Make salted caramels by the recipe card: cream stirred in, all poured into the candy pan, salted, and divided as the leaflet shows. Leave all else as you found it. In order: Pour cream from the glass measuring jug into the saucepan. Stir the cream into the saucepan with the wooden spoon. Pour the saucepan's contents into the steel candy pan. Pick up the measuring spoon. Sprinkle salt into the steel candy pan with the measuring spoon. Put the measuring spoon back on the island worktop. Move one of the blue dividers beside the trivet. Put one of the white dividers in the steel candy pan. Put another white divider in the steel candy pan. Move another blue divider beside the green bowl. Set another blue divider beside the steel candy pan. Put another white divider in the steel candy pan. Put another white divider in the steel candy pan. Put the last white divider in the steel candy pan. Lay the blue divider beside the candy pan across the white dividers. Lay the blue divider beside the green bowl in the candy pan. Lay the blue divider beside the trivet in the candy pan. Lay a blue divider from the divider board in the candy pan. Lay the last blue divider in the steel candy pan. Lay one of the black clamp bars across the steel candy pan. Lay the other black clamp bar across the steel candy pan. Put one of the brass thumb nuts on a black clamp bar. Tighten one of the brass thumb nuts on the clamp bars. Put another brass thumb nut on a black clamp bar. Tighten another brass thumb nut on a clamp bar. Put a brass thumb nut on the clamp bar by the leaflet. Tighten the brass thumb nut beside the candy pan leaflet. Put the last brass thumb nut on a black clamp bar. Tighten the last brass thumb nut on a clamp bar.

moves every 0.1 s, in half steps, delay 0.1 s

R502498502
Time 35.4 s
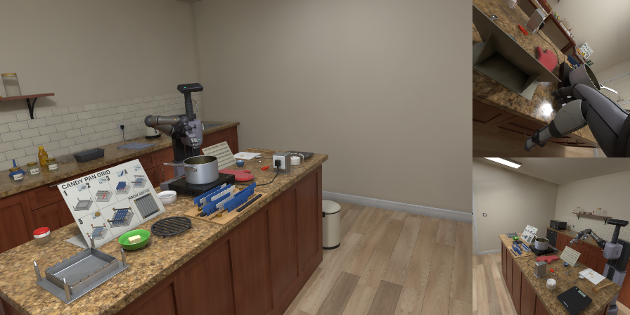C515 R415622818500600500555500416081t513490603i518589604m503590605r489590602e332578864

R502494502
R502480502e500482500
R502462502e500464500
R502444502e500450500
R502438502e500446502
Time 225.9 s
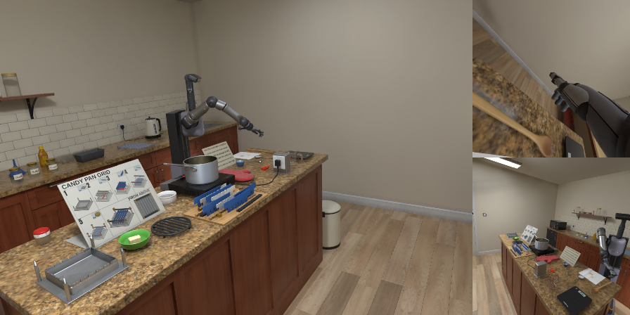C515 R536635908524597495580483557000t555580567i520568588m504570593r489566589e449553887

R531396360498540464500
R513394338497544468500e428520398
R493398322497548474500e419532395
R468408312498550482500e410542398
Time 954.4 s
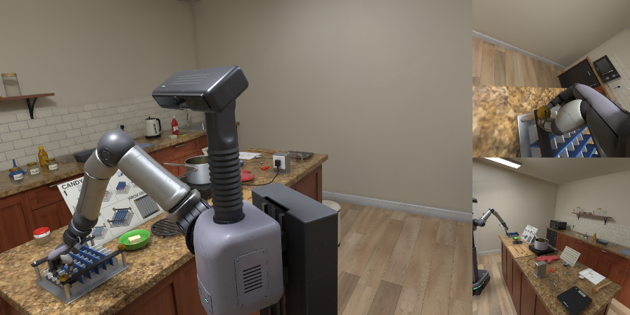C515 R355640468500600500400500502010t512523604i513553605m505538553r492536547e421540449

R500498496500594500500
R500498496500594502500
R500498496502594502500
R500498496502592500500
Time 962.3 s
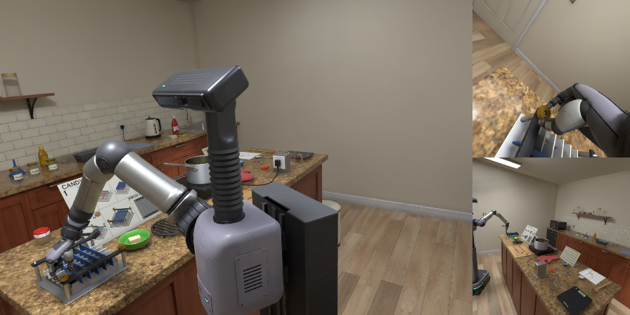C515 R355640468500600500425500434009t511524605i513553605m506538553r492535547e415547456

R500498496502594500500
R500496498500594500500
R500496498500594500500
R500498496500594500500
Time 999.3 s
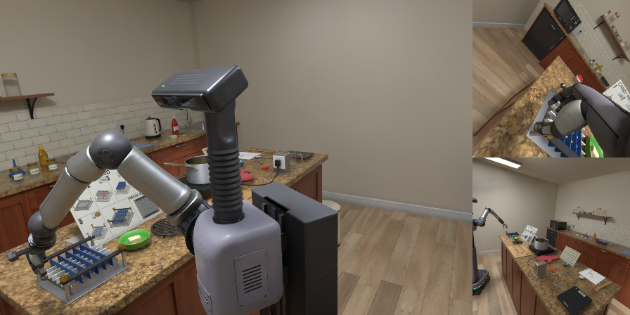C515 R346629454500600500420500560024t512514605i513565606m505536562r492534555e424538433

R479496455500466500500
hold
hold
hold
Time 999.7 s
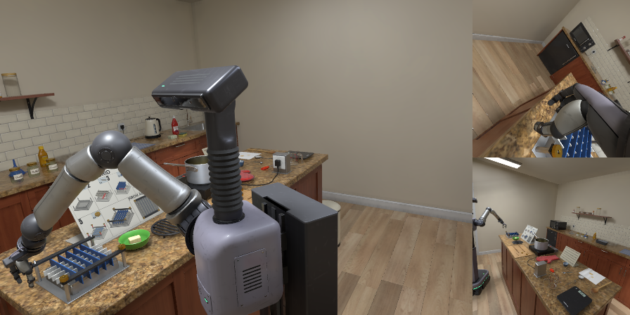C515 R342629446500600500410500543024t512514605i513565606m505536562r492534555e423538436

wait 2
B499499498
B495495489
B488490475
B481484461
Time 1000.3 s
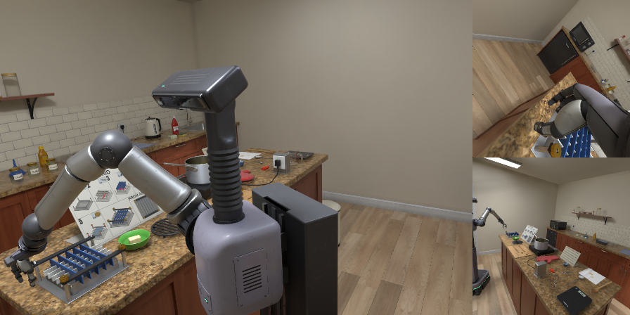C515 R343629449500600500410500544024t512514605i513565606m505536562r492534555e424538439

B475479449
B470475439
B466473432
B464472428
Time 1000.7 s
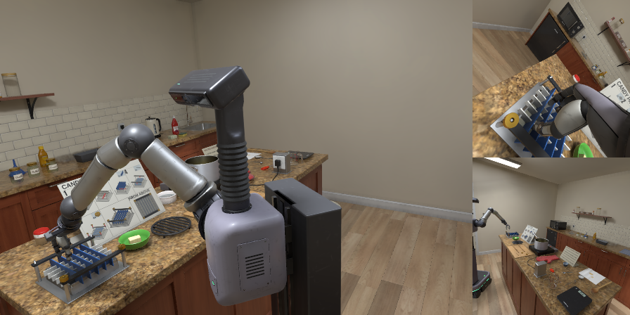C515 R356629484500600500418500557024t512514605i513565606m505536562r492534555e434538461

B464472427
B465472429
B468474434
B472478443
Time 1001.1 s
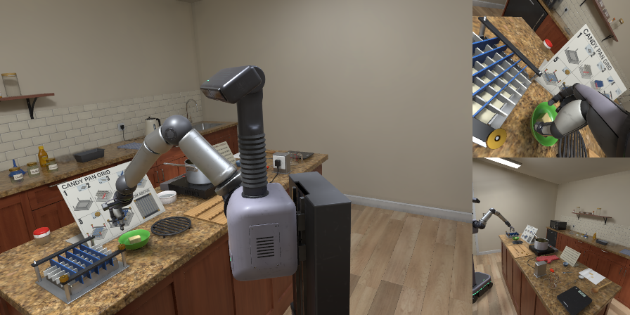C515 R384629531500600500432500573024t512514605i513565606m505536562r492534555e455538492

B478482454
B485487467
B492492481
B497496491
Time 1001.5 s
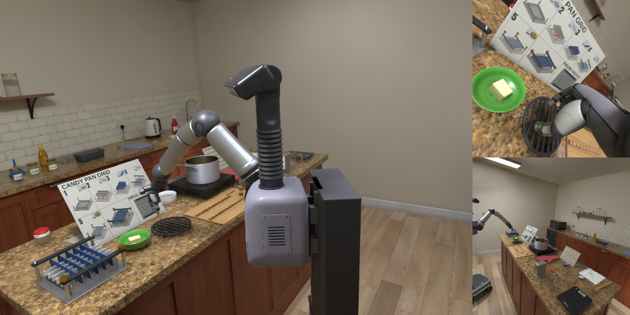C515 R408628558499600500443500582024t512514605i513565606m505536562r492534555e472538509

B497493488
B495484475
B492474460
B489467448
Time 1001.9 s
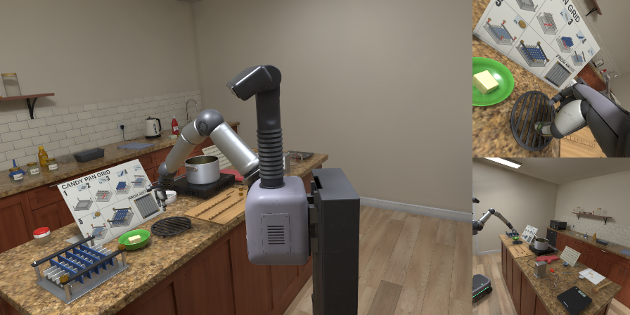C515 R414628566500600500447500585024t512514605i513565606m505536562r492534555e477538516

B486461438
B484457431
B483456428
B483456428
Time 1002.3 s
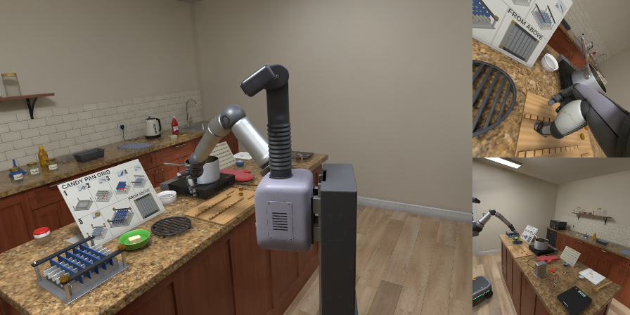C515 R445629602500600500463500593024t512514605i513565606m505536562r492534555e497538539

B484458430
B486461436
B488467446
B491474458
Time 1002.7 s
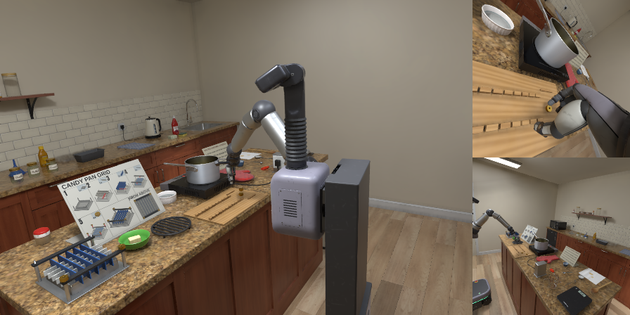C515 R488629633500600500483500599024t512514605i513565606m505536562r492534555e526538561

B494482471
B497491486
hold
hold
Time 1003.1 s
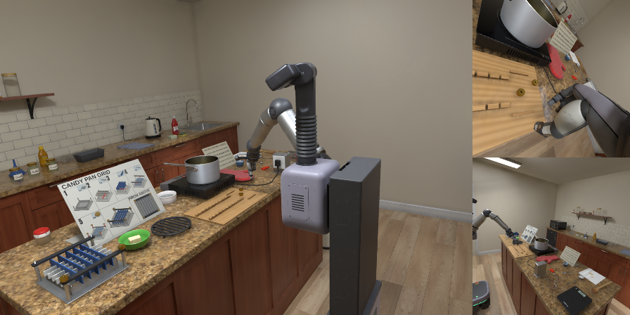C515 R509628644499600500492500600024t512514605i513565606m505536562r492534555e539538569

hold
hold
hold
hold
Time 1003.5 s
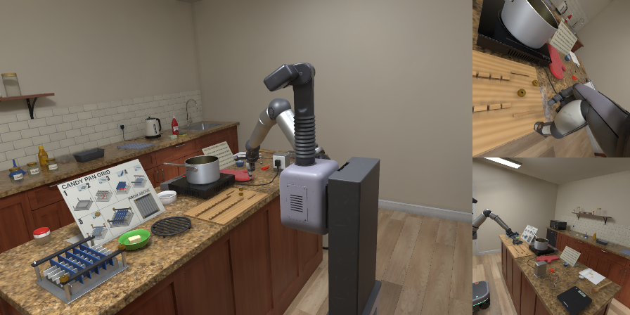C515 R508628644500600500492500600024t512514605i513565606m505536562r492534555e539538569

hold
R491504507500478500500
R484512516500454500500
R479520526500438500500
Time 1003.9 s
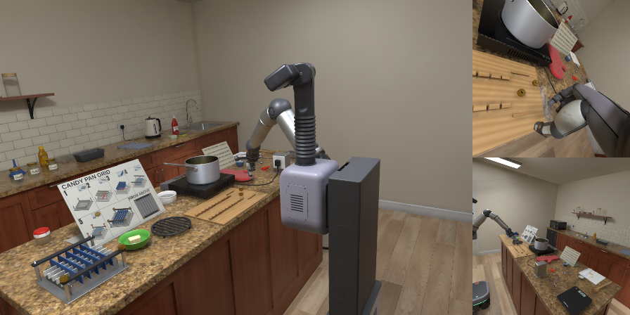C515 R507629644500600500489500599024t512514605i513565606m505536562r492534555e540538570

R477522526500434500500
R475520526500434500500
R475518524502436502500
R475516526502436502500
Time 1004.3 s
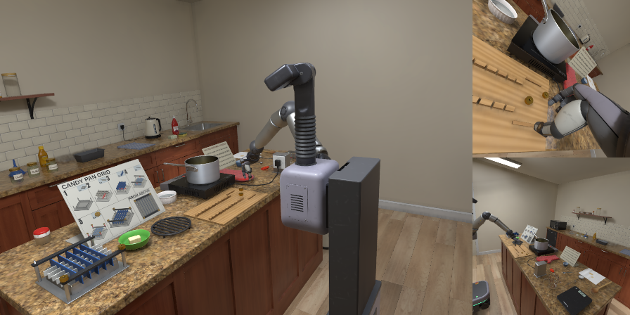C515 R503633649501600499451501587024t512514605i513565606m505536562r492534555e555544584

R477518526502436502500
R479518528502434500500
R481518528502436500500
R481516526502438500500
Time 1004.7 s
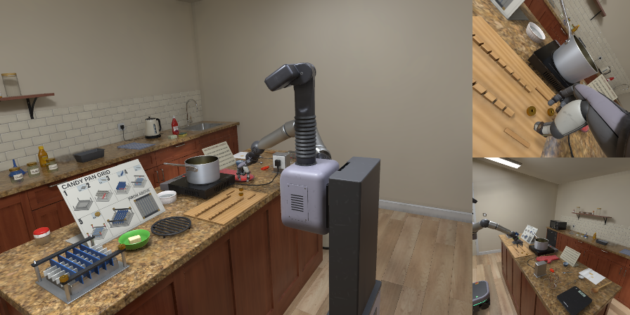C515 R499637654500600500421501561024t512514605i513565606m505536562r492534555e571563598

R482514522500444502500
R486510515500458502500
R491504507502474502500
R494500499
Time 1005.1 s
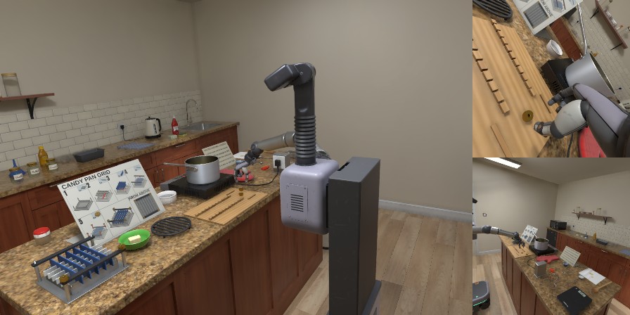C515 R496640659501600499405501531024t512514605i513565606m505536562r492534555e569577602

hold
hold
R500498496500500500500
R500498498
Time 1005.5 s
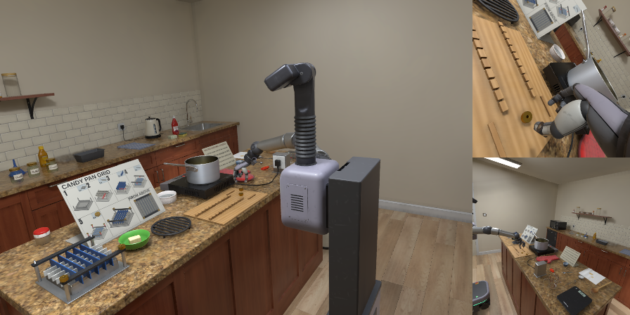C515 R495640659500600500403500526024t512514605i513565606m505536562r492534555e568578603

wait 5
R500498496
hold
hold
hold
R496522498
R494546497
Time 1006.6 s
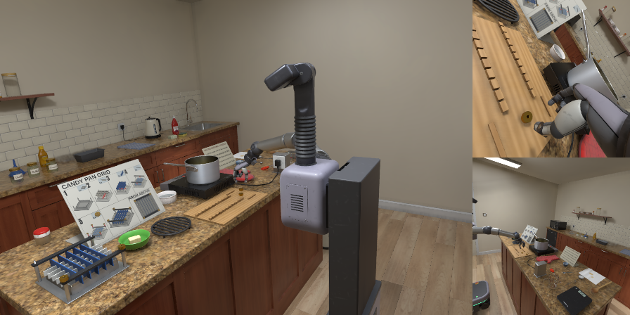C515 R495640659500600500403500526024t512514605i513565606m505536562r492534555e568578603

R494562497
R494562499
R496552500
R498542498
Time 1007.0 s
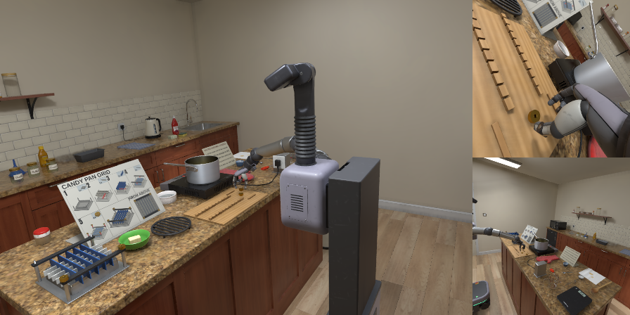C515 R494650659500600500403500526024t512514605i513565606m505536562r492534555e565583603

R498532498
R500526496
R500516496
hold
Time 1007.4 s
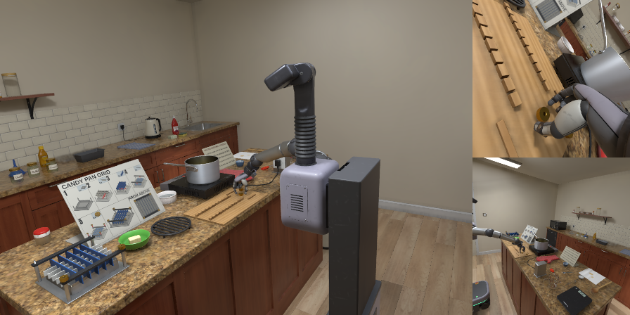C515 R494657659500600500403500526024t512514605i513565606m505536562r492534555e563586604

R500500498
hold
hold
Rt500504500i500495500
Rt500505500i500494500
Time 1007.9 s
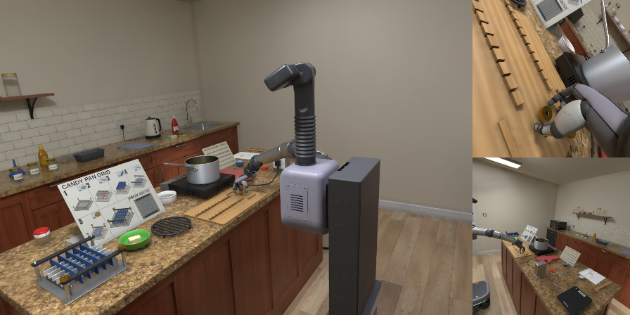C515 R494658659500600500403500526024t512514605i513565606m505536562r492534555e563587604

Rt500505500i500494500
Rt500505500i500494500
Rt500504500i500494500
Rt500504500i500494500
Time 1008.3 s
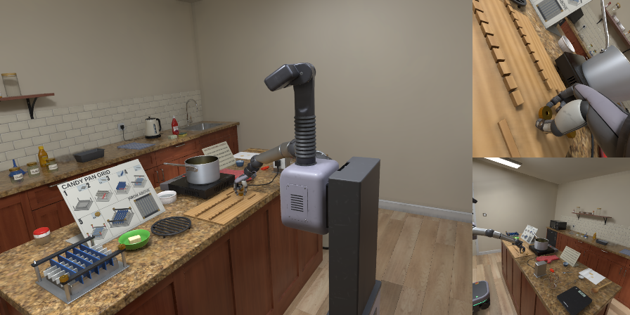C515 R494658659500600500403500526015t513520605i513557606m505536562r492534555e563587604

Rt500505500i501493500
Rt500501500i500497500
Rt500505499i501493498m500500499
Rt501510497i502489496m500500497r500500498
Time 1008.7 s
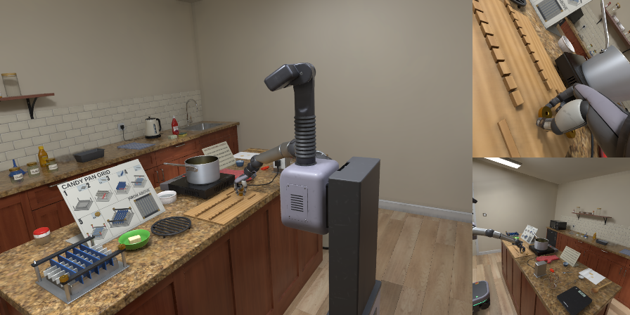C515 R494658659500600500404500526011t513521605i513554606m505536562r492534555e563587604

Rt501514496i502487495
Rm500500497r500500497
R500494496t501515496i502487496m500500497
R500478496r500500498
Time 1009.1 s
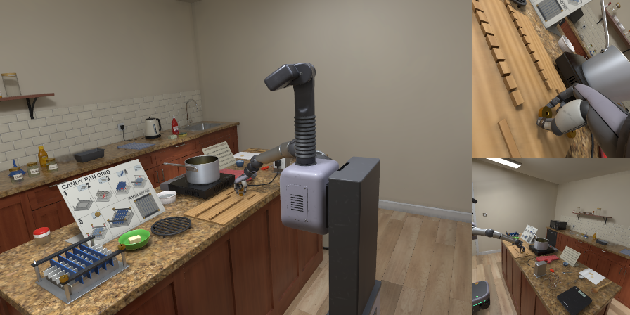C515 R494658659500600500404500526010t513522604i513552605m505537559r492534553e563587604

R500454498m500500497r500500498
R500426498
R500406496500498498500i502486495m500500498r500500498
R500390496t502514496m500500498r500500498
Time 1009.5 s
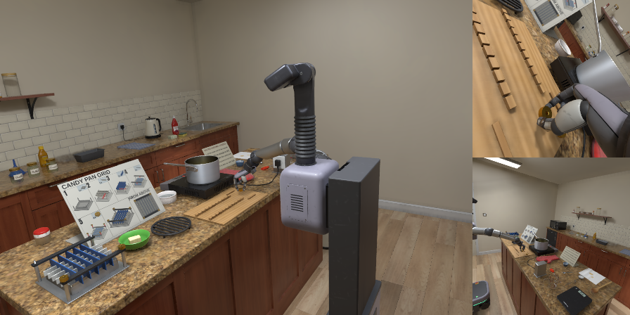C515 R494649659500600500404500526010t512523604i514553606m505537556r492534551e564583603

R500382498500500500500
R501382508506504499500i501486495m500501498r500501498e509458491
R501394524512510497500
R506432555528522497500
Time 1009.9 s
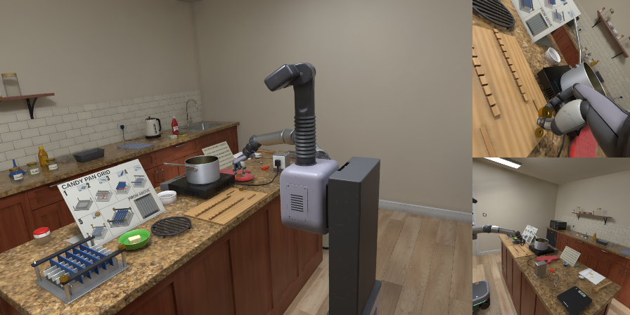C515 R494629660500600502404500527010t513522604i514552606m505537553r492534548e567575602

R507468583545530497500
R508486599556532500500r500501499
R503480603564526505500
R494466592567516509500
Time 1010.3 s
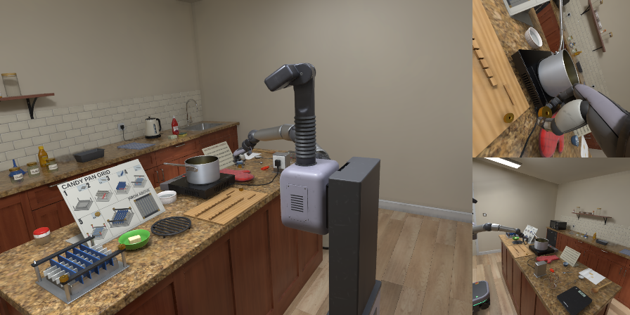C515 R495622676504596528410491542010t513522604i513552605m505538553r492535547e564570600

R484452577569504513500
R468444553567488517500
R458442532561474516500
R459458510545470513500
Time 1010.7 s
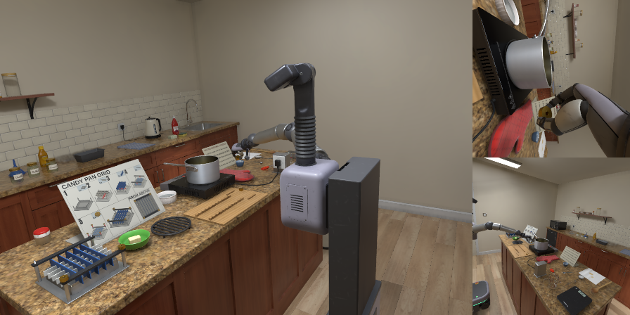C515 R491613691496577564412467534010t513522604i513552605m505538553r492536547e559568599

R466474494529472507500
R471482487520476504500
R475480485518476504500
R478480482516476504500
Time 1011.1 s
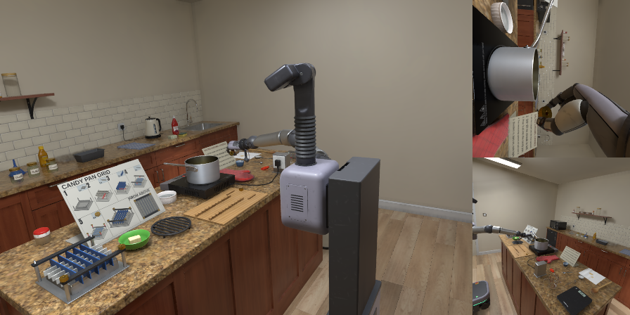C515 R484609691481564575410459512010t513522604i513552605m505538553r492536547e563576602

R479486472514468501500
R472490459512460499500
R470498444509452495500
R471508429503444490500
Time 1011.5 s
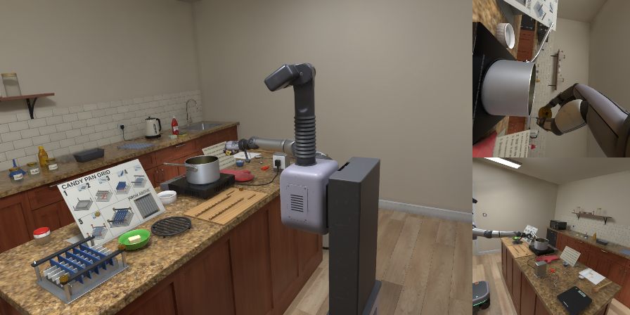C515 R479607686466558574409459490010t513522604i513552605m505538553r492536547e567589604

R479522415496440483500
R494534409488438477500
R508542408481442468500
R526548410476446461500
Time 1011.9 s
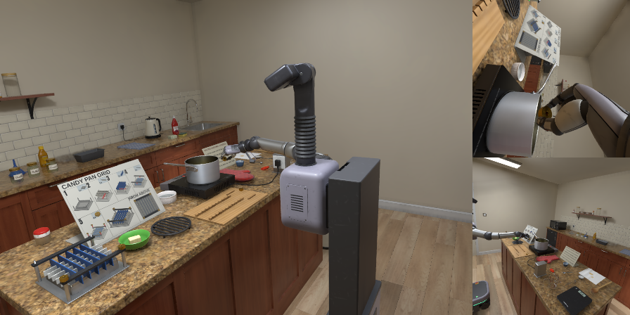C515 R476613671449565556415468459010t513522604i513552605m505538553r492536547e567594604

R539550414471452455500
R555548419469460450500
R566544425467466446500
R578536430468472444500
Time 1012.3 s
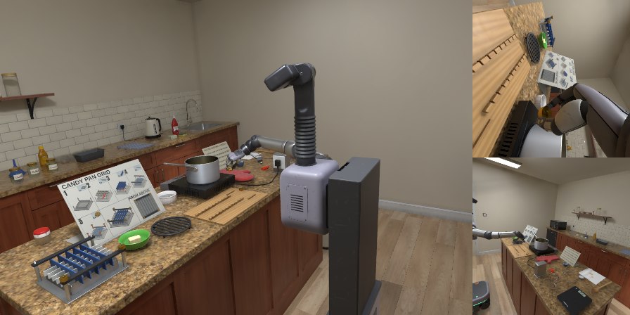C515 R483622656457586529422481440010t513522604i513552605m505538553r492536547e567592604

R585528437466476440500
R592520443468480438500
R585512453472486443500
R558504470482492460500
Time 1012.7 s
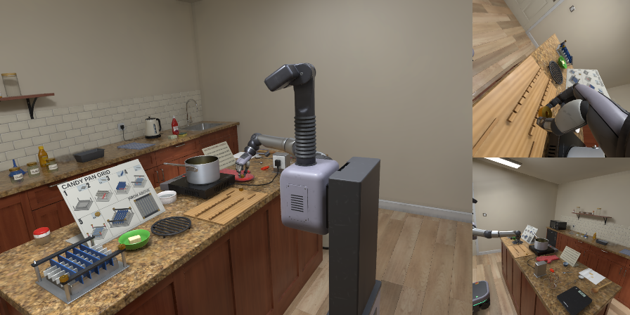C515 R499628644487599506428495431010t513522604i513552605m505538553r492536547e567589604

R528500485
hold
hold
hold
